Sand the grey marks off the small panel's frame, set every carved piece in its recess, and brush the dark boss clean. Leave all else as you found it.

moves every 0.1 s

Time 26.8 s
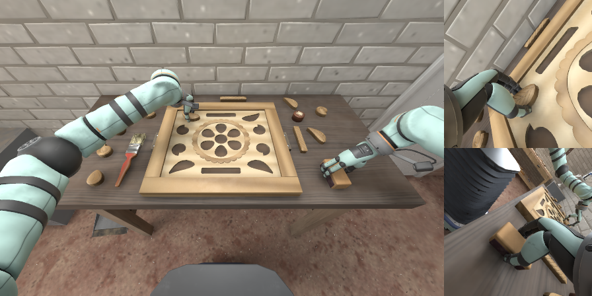C552 R585609309500600500400500491043t513514605i517572607m503567606e631555246 L466606370500600500486500401030t513484604i517443605m503441605e412569292 E500540

hold
hold
Rt499508499m501490498 Lt500489498i500507498m501504499
R499497499t500503500m500496500 L499498499t500496500i500502500m500501500
Rt500499500m500501500 L499497499t500501500i500499500m500499500
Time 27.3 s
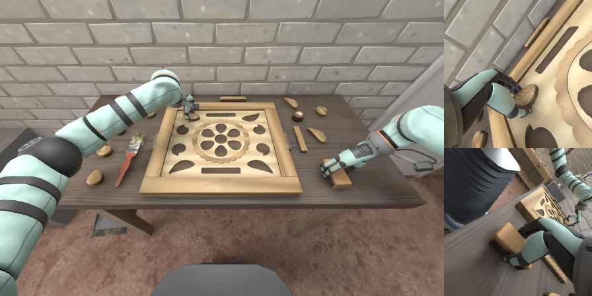C552 R585609309500600500400500491044t513513605i517572607m503567606e631555246 L466606370500600500486500401032t513485605i517442606m504440605e412569292 E500540

R500496499t500499500i500502500m500501500 Lt500501500i500499500
R500494499t500499500i500503501m500502500 L499495498t500502500i500498500m500498500
R499492499t500498500m500502500 L498492498t500502500i500498500m500497500
R499486499500501500500 L496488498t500505500i500493500m500494500
R498480499t500498500i500498500m500502500 L492484497500501500500t500510500i500487500m500489500
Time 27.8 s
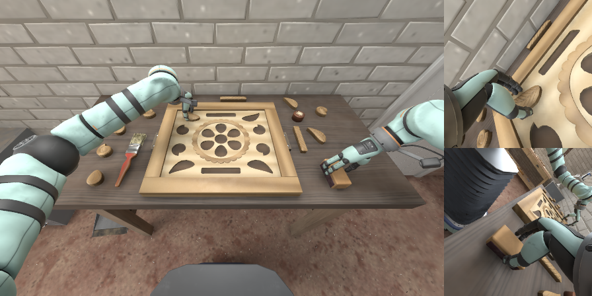C552 R585604309500600500400500492050t513510605i517575608m503570606e631553246 L465602370500600500486500401041t513489605i517437606m503435606e411567292 E500540

R497476500500501500500t500495500i500500499m500503500 L483481495500502500500t500508500i500487500m500490500
R496475502500502500500i500502498m500503499 L472481492500503500500t500504500i501492500
R495477503500504500500i500502498m500502499 L459483489499505499500t500501500
R494480504500505500500i500501499 L448486486499506500500
R493484505500505500500i500499499 L440490485500506500500m500499500
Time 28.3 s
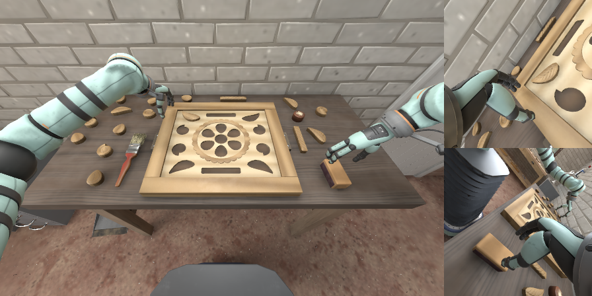C552 R582593311500600500400500498056t513506605i517575606m503573605e631548246 L444594364500600500478500403057t512496605i518427606m503427605e396563285 E500540

R493488506500505500500i500497500 L436494484500506500500
R493492507500506500500 L434496483500507500500
R493494507500506500500i500499500 L434498483499507500500
R493495506501506500500 L435499483499507500500
R493495506501506500500 L435500483500507500500
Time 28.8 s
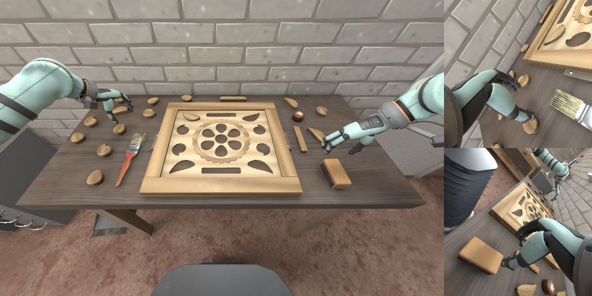C552 R579589316500600500400500509055t513506605i517572605m503573605e630548249 L408593355501600500465500406057t512496605i518427606m503426605e378560266 E500540

R494495506500505500500 L435501484500507500500
R494495506500505500500 L436504484500507501500
R495496506500505500500 L439507484500507501500
R495496505500505500500 L445510485500506501500
R496496504501504500500 L456513488500505501500
